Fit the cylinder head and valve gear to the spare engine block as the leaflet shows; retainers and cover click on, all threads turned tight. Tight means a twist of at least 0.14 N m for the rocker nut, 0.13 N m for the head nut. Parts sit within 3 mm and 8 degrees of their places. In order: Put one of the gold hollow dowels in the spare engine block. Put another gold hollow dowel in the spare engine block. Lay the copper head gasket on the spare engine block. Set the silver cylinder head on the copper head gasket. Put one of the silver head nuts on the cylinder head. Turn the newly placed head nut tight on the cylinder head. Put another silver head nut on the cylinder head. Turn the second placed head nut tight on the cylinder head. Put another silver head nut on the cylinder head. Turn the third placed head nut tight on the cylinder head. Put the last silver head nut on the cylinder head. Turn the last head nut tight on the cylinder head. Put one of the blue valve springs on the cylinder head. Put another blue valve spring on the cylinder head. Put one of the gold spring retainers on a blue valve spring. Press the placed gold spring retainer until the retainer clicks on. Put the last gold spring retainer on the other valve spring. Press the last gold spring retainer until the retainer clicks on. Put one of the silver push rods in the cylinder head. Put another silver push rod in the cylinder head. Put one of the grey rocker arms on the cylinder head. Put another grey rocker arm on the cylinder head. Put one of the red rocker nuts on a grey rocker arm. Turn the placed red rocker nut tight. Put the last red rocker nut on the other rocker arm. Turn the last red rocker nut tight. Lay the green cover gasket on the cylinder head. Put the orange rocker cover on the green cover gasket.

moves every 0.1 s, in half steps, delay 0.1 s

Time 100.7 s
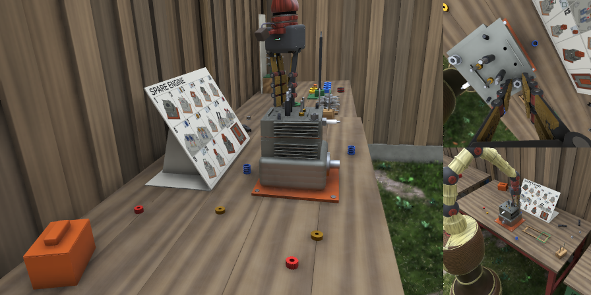C519 R539542467500600500426500567021e604399429

R502496501499384502500
R504498499500382500500
R504498499500382500500
R503496499498384499500
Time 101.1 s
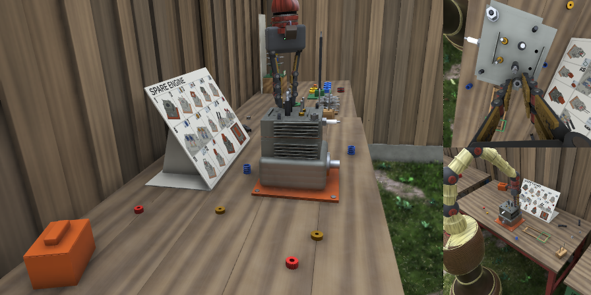C519 R539542467500600501401500486021e604399429

R502496501498392499487
R500498500500432500500
R503498499500474500500
R503496499
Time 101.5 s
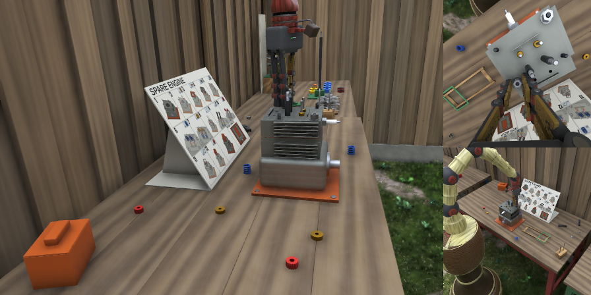C519 R539542467500600500429500430021e604400429

hold
hold
hold
hold
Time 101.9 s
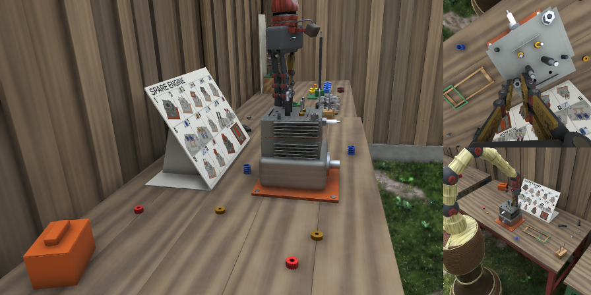C519 R539542467500600500429500430016e604400429

R503496499500508500500
R503496499502548501500
R503496499502592501500
R503496499500614500500
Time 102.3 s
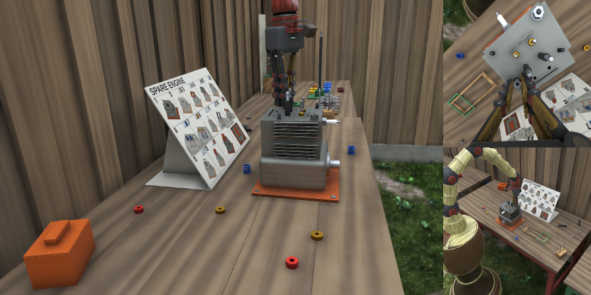C519 R539542467500600500414500449015e604399429

R502496501500616500500
R502496501500616500500
R502496501502618501500
R502496501502618501500
